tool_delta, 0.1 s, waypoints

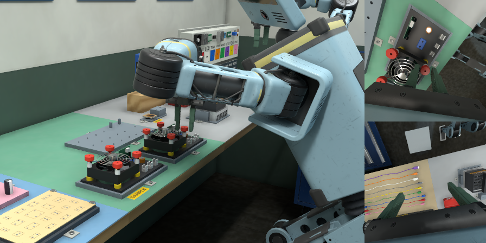R 336 196 1870, 0 100 0, -46 0 -89, 110. L 22 389 1273, 0 100 1, 98 0 -18, 30. Base. Camera 470, 1 28 96, 100 -4 0

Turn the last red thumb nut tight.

R500500500 L500500500500500440500 B500500500
